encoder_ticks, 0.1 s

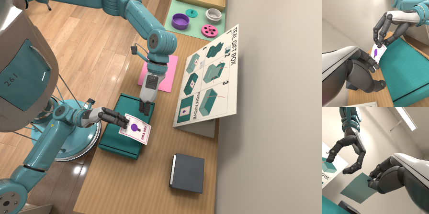R joints 52 29 -86 116 -70 -88 91, 531 -78 159, 97 -4 -25, 25 -1 97, 0, tips 16 40 123, 25 49 125, 4 52 124. L joints 95 20 -78 68 109 -66 -45, 584 14 154, 0 -7 -100, -4 100 -7, 34, tips 15 -22 124, 21 -71 125, 4 -72 125. Torso joints 223. Base. Camera 631 -239 691, 1 43 -90, 97 21 12
2641,2374,1068,3363,1248,1048,3082,0,16,40,123,25,49,125,4,52,124,3133,2272,1158,2820,3287,1298,1532,34,15,-22,124,21,-71,125,4,-72,125,223,0,0,2048

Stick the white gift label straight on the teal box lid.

2602,2346,1032,3345,1182,1008,3081,0,18,63,114,20,36,119,5,43,120,3128,2253,1152,2812,3279,1310,1539,34,15,-22,124,22,-71,125,4,-72,125,223,0,0,2048
